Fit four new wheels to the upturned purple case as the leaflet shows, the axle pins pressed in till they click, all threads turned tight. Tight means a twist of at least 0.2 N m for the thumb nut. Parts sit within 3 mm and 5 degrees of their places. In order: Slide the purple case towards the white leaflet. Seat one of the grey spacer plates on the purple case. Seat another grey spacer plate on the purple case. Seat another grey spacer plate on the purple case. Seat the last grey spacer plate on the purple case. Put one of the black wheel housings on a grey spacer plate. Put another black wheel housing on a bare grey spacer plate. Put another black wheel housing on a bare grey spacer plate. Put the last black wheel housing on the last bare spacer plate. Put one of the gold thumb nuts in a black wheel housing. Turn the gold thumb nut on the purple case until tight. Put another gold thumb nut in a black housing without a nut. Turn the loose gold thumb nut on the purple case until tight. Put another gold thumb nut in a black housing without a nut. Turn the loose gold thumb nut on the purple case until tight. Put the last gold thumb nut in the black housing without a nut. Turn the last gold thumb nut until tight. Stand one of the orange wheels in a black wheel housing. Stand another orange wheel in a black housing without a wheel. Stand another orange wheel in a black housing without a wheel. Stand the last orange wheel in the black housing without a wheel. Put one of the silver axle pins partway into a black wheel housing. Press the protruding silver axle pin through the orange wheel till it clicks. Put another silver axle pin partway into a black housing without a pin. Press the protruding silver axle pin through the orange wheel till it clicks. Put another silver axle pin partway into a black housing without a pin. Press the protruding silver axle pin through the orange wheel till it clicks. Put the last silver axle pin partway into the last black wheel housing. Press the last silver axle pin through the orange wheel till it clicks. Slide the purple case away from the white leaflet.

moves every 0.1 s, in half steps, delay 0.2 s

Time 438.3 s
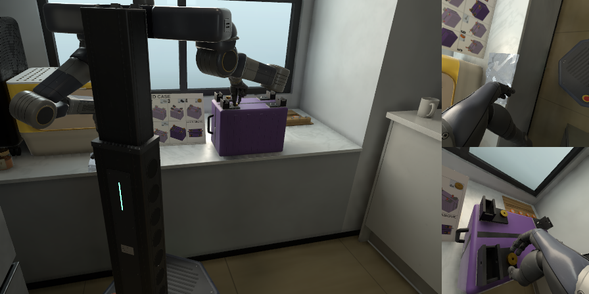C524 R524604628501600501527499596029t511524624i524566625m505568625r491541559l478540552e555554532 L380642539462586466476456414096t515512623i521394624m504394625r487393622l472396602e367568463

R500498497500482500500t503501501
Rr500501503l500500502
R499498499r500500502
Rr500500502l500500502
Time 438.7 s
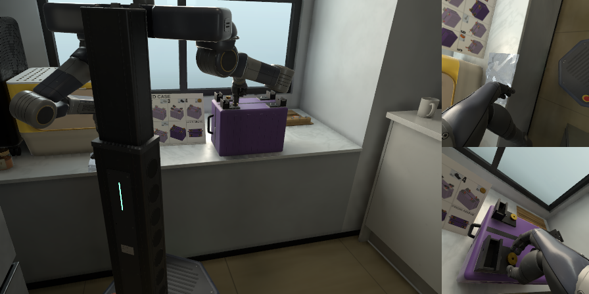C524 R524604627500600501511499599029t515525625i524569626m506568625r490540564l479539557e557553530 L380642539462586466476456414096t515512623i521394624m504394625r487393622l472396602e367568463

Rl500500502
hold
Rt500506500i500494500m500495500
R500500497
R500502497500502500500t500506500i500494500m500495500
R499504499500504500500t501507498i499496499m500498499
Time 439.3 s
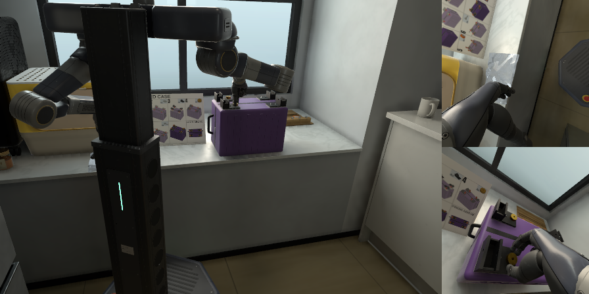C524 R524604627500600501511499599022t515528625i524565626m506565625r490540566l478539559e557553530 L380642539462586466476456414096t515512623i521394624m504394625r487393622l472396602e367567463

R499504499500506500500t502520493i498490496m500492496r500500497l501500498
R499506499500512500500t503529488i497486494m499488494
R499504499500520500500t503527489i498487495r500500497l501501497
R500504500500530500500t504531487i498485495m499487495r500500497
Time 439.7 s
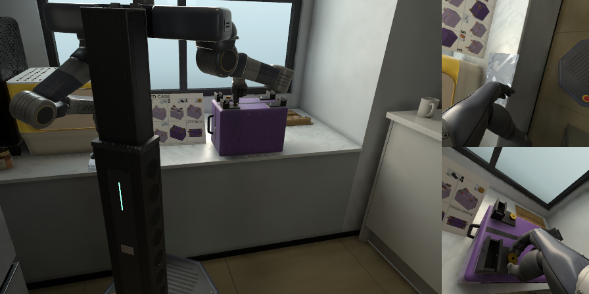C524 R524605627500600501516499599018t515530624i524563625m506563624r490540564l479539558e556554530 L380642538462586466476456414096t515512623i521394624m504394625r487393622l472396602e367568463

R500504500500540500500t506533485i497484494m500486493r500500497l500500498
R501502499499544499500m500485493r500500497l500500498
R501502499499546499500t509532487i497486495m500486494r500500497l500500498e476498527
R503502500500548500500t510530488i498487495l500501498
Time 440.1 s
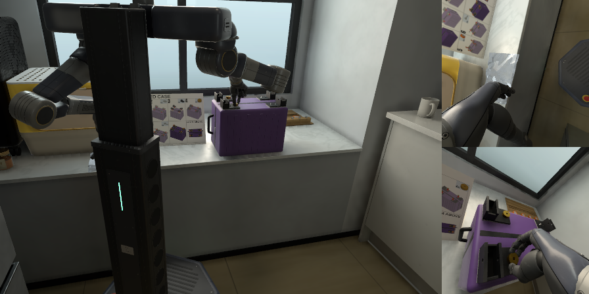C524 R524605627500600501541499591017t510531623i524562625m506564624r490540561l479540555e553554534 L380642538462586466476456414096t515512623i521394624m504394625r487393622l472396602e367568463

R503502500500542500500t511528489i498488496m500486494r500501497l500501498
R501502499500532500500t512526490i497490496m499487495l500501498
R503502497500520500500t513524491i497491497m499488495
Rt513523492i497492497r500501499l500501499
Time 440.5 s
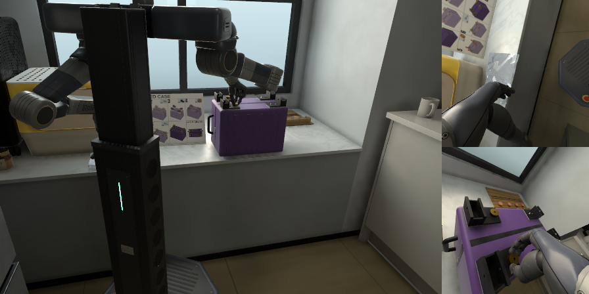C524 R524605628500600501566499575017t509531623i525561624m507565625r490541557l478541552e548554539 L380642539462586466476456414096t515512623i521394624m504394625r487393622l472396602e367568463

Rt513522492m500489496
Rt513523492i498491497r500502499
Rt513525491i498490496m499488495
Rt507513497i499495499m499494498r499500500
Rt499500500i499500500m500499500r500499501
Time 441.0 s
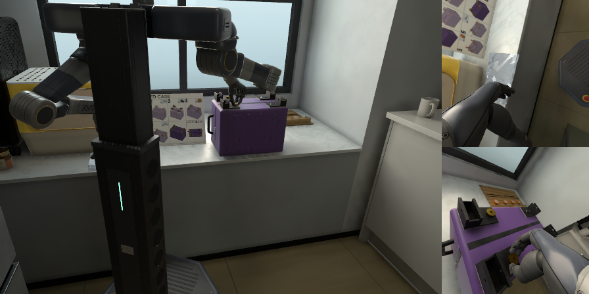C524 R524605628500600501568499573018t511530624i524562625m507565625r490542556l478542551e547554540 L380642539462586466476456414096t515512623i521394624m504394625r487393622l472396602e367568463

Rt499499500i500502500m500501500
Rt500498500i500503500m500503500
R501500499500502500500t501497500i500504500m500504500
R501496499t502491500i500508500m500508500r500500502l500499501e501488504
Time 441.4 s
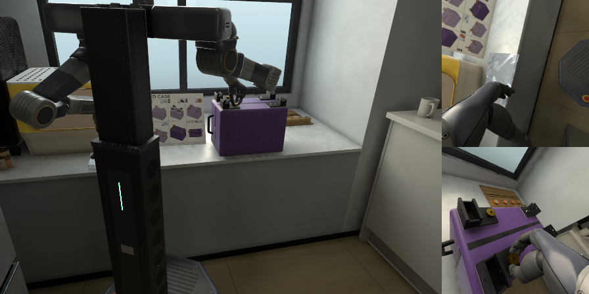C524 R524605628500600501568499573022t509528624i524564625m506566625r490541557l478542551e547555540 L380642539462586466476456414096t515512623i521394624m504394625r487393622l472396602e367568463

R499486499t504489500i500509500m500508500r500498503l501498505e501486504
R499474499t504493500m500505500r500499506l500499503
R499466499500498500500i500504500r500499504l501498504
R500458497r500499503l501498503
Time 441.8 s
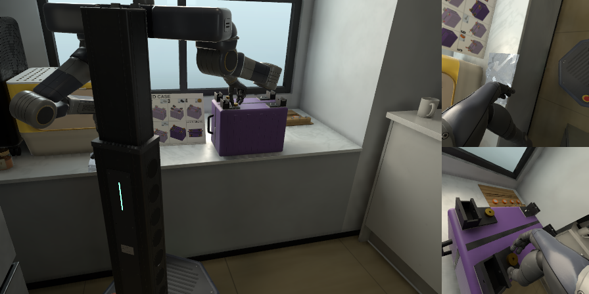C524 R524603628500600501569499573041t513518624i524573625m506575625r491540560l478540555e548552540 L380642539462586466476456414096t515512623i521394624m504394625r487393622l472396602e367567463

R500456497r500500502
R500456497t501501500r500500502l500500502
R500462497
R500466497r499500502
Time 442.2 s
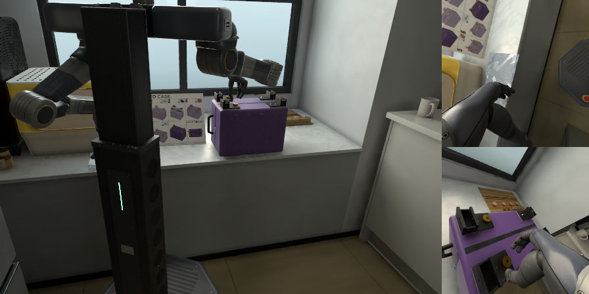C524 R524595628500600501568499573043t514518624i524575625m506575625r491540564l479538557e548549541 L380642539462586466476456414096t515512623i521394624m504394625r487393622l472396602e367567463

R499474499l500500501
R499484499r500501501e500484506
R500492500
R501496499
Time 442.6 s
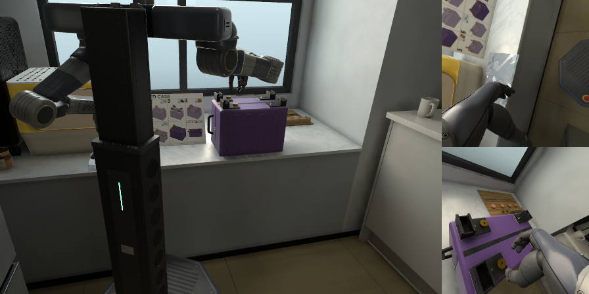C524 R524589628500600501568499573042t515518624i524575625m506575625r490540566l479539559e549546542 L380642539462586466476456414096t515512623i521394624m504394625r487393622l472396602e367568463

hold
hold
hold
B500497502
B500493506
